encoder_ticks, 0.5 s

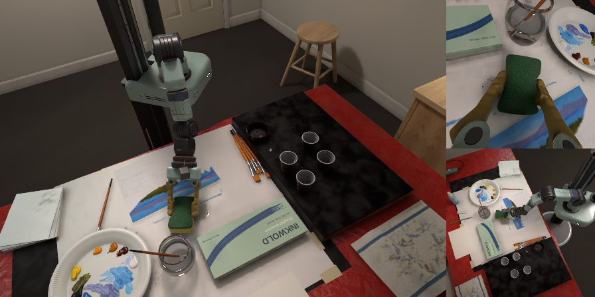R joints 58 57 97 -141 22 -23, 263 -426 25, 16 -70 -69, -97 -22 0, 48. Torso joints 631. Camera 544 -750 721, -27 61 -75, 94 33 -7
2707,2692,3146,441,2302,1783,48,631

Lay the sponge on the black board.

2638,2705,3129,566,2318,1714,46,630
